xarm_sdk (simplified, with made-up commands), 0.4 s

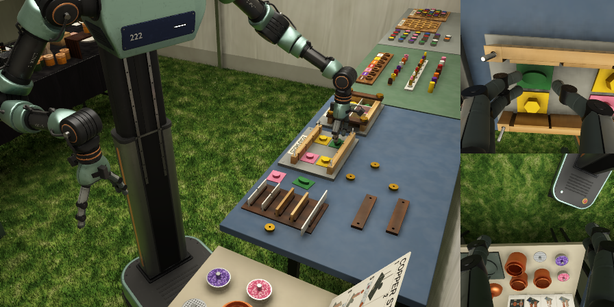R 270 -309 192, 0 0 -100, -38 92 0, 126, tips 0 -75 146, 12 74 147, -12 74 147. L 309 605 57, 0 2 -100, 36 -93 -2, 40, tips 0 29 146, 12 -28 147, -12 -28 147. Base. Camera 1141 -540 881, -67 50 -55, 62 78 -4
right.set_servo_cartesian([269.8, -308.6, 192.0, 179.8, -0.1, -157.5])
right.set_gripper_position(850)
right.move_thumb(0.0, -74.9, 145.6)
right.move_index(11.5, 73.7, 146.7)
right.move_middle(-11.5, 73.7, 146.7)
left.set_servo_cartesian([308.9, 605.1, 57.4, -179.1, -0.1, 21.4])
left.set_gripper_position(271)
left.move_thumb(0.0, 29.2, 145.6)
left.move_index(11.5, -28.4, 146.9)
left.move_middle(-11.5, -27.8, 147.1)
base.move(0.0, 0.0, 0.0)

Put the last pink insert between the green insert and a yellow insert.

right.set_servo_cartesian([269.2, -308.4, 192.3, 179.7, 0.0, -157.5])
right.move_middle(-11.5, 73.6, 146.8)
left.set_servo_cartesian([303.1, 528.9, 99.7, -179.0, -0.1, 21.8])
left.set_gripper_position(248)
left.move_thumb(0.0, 27.3, 145.2)
left.move_index(11.5, -27.1, 147.4)
left.move_middle(-11.5, -26.2, 146.6)
base.move(0.0, -0.1, 0.0)
